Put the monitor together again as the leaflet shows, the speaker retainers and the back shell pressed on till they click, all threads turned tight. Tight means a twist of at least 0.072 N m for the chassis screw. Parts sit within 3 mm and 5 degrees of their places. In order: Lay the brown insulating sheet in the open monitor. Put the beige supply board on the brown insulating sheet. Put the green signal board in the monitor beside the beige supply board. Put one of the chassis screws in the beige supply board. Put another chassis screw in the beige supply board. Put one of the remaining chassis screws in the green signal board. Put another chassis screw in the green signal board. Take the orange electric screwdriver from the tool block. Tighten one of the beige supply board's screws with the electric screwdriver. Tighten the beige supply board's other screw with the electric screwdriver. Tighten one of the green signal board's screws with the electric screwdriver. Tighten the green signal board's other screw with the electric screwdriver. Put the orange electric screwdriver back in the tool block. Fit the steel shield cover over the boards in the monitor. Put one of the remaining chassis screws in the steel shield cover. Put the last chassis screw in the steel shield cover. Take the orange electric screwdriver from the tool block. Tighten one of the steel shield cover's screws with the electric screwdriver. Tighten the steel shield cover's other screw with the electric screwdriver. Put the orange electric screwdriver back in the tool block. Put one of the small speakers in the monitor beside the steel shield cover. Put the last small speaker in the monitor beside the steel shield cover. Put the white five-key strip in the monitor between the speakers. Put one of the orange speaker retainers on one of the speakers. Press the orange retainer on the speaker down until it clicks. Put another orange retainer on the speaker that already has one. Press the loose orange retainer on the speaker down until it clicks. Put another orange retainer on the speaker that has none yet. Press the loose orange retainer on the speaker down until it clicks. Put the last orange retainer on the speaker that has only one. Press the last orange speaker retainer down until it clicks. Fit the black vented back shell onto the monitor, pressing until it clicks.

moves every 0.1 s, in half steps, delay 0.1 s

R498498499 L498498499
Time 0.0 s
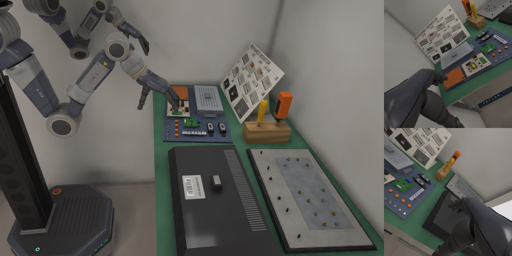C535 R477612442500600500599500516096t515488623i521606624m504606625r487607622l472604602e404620425 L437606551500600500401500485096t515512623i521394624m504394625r487393622l472396602e365612571

Rt500499499i500502499
Rt500492497i500509496m500505498r500503499
Rt498485492i500517490m500512493r500509495l499505497
Rt499480487i500522484m500520486r500516490l499511492
Rt500483487i500517486m500515488r500517488l498518484
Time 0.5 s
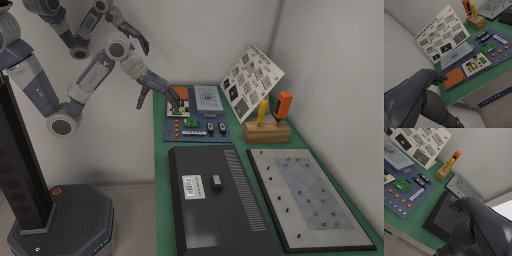C535 R477612442500600500599500516096t515481620i521612622m504611623r487610620l472605602e404620425 L437606551500600500401500485096t515512623i521394624m504394625r487393622l472396602e365612572

Rt500491491i500510490m500510491l499514487
Rt501496495i500505495m500506495r500507493
Rr500506495l499505494
Rt501499499m500503498r500504496
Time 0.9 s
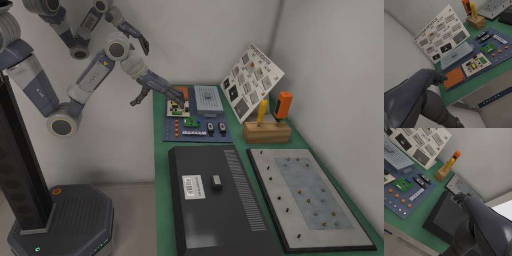C535 R477612442500600500599500516096t514465607i521629608m504628610r487627608l470622587e404620425 L437606551500600500401500485096t515512623i521394624m504394625r487393622l472396602e365612572

Le507510486
Le516524461
Le522528449
Le522526449
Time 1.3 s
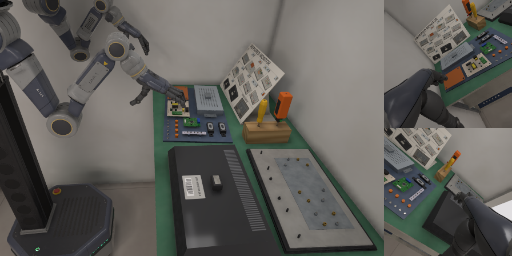C535 R477612442500600500599500516096t515464606i521630607m504630608r487631604l469625583e404620425 L437606551500600500401500485096t515512623i521394624m504394625r487393622l472396602e367614568

Le522522450
Le521518452
Le520516454
Le520512456
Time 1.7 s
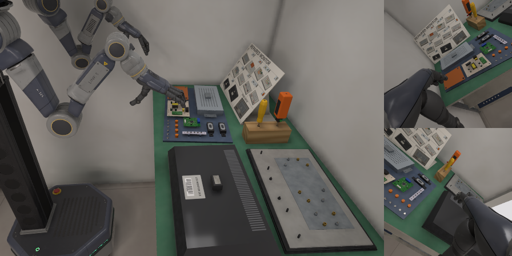C535 R477612442500600500599500516096t515464606i521630607m504630608r487631604l469625583e404620425 L437606551500600500401500485096t515512623i521394624m504394625r487393622l472396602e371619557

Le519510458
Le518508460
hold
Le507502487
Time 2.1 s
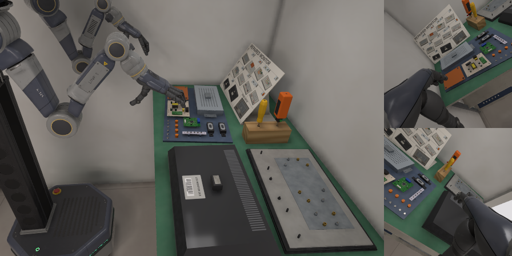C535 R477612442500600500599500516096t515464606i521630607m504630608r487631604l469625583e404620425 L437606551500600500401500485096t515512623i521394624m504394625r487393622l472396602e375622547

hold
hold
R501504503500506500500t500502501i500497502m500498501r500499502l501498502
R507508505501512498500t500508508i500489509m500490509r500490509l503491510
